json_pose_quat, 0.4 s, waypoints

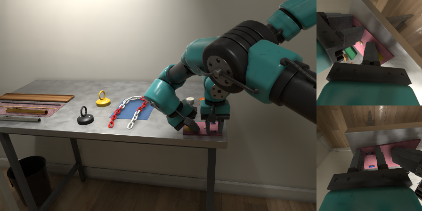R 673 12 21, 0 0 -100, 70 71 0, 32. L 728 51 21, -33 -58 -74, 38 64 -67, 0. Camera 197 604 475, 73 -54 -43, -62 -79 -6
{"right": {"position": [0.673, 0.012, 0.021], "rotation": [0.001, -0.378, -0.926, 0.002], "gripper": 0.032}, "left": {"position": [0.728, 0.051, 0.021], "rotation": [0.092, -0.245, -0.901, 0.346], "gripper": 0.000}}

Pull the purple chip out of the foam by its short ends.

{"right": {"position": [0.673, 0.012, 0.017], "rotation": [0.003, -0.375, -0.927, 0.000]}, "left": {"position": [0.728, 0.051, 0.015], "rotation": [0.091, -0.241, -0.902, 0.346]}}
